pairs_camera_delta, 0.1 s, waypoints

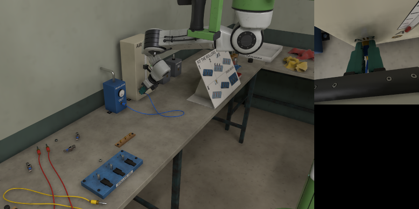R -88 -81 1628, -51 50 70, 58 -40 71, 12. Base. Camera 798, 0 -87 -49

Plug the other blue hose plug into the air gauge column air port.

position x=+0 y=-1 z=+0 rotation rx=+0.4 ry=-0.1 rz=+0.0 grip=+18 | base forward=+0 left=+0 turn_left=+0.0
